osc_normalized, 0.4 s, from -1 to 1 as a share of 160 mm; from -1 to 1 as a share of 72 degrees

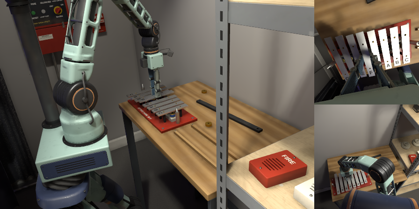R 346 276 88, 0 0 -100, 21 -98 0, 24. Base. Camera 109 -840 577, 19 88 -44, 96 -25 -10

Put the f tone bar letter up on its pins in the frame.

[0.000, 0.001, -0.048, 0.000, 0.000, 0.000, 0.76, 0.000, 0.000, 0.000]
